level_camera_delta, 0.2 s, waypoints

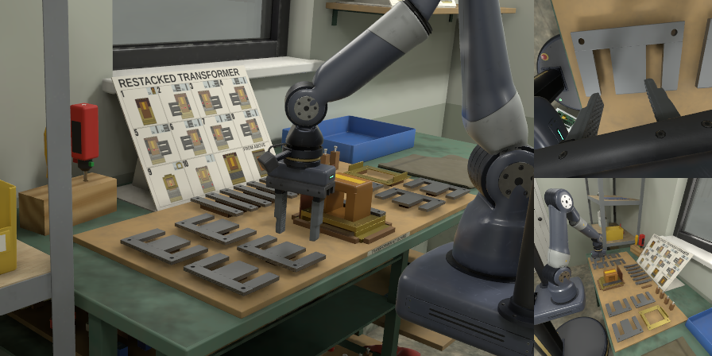R 78 431 1167, 1 100 0, -88 1 47, 55. Base. Camera 1375, 2 28 96, 100 -6 0

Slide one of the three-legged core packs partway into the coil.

R478505485500517500500 B500500500
